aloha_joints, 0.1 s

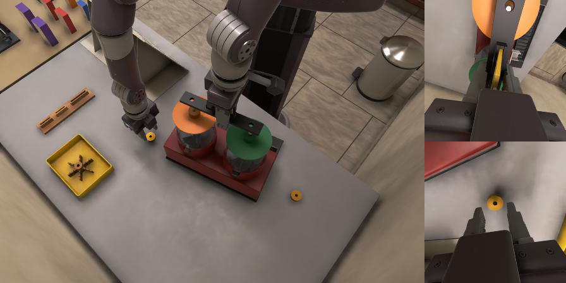R joints 21 72 33 67 0 8 -88, 400 -319 858, -1 0 -100, 93 -37 -1, 39. L joints -36 30 44 67 0 39 -65, 420 -67 1109, 0 0 -100, -98 19 0, 29. Torso joints 951. Base. Camera 756 -5 1667, -42 -12 -90, -27 96 0
[-0.620, 0.528, 0.761, 1.176, -0.006, 0.673, -1.139, 0.31, 0.362, 1.263, 0.581, 1.167, -0.007, 0.139, -1.543, 0.41, 0.951, 0.000, 0.000, 0.000]

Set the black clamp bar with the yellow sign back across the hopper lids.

[-0.617, 0.528, 0.764, 1.179, -0.005, 0.667, -1.143, 0.21, 0.362, 1.263, 0.581, 1.168, -0.008, 0.139, -1.542, 0.41, 0.951, 0.000, 0.000, 0.000]
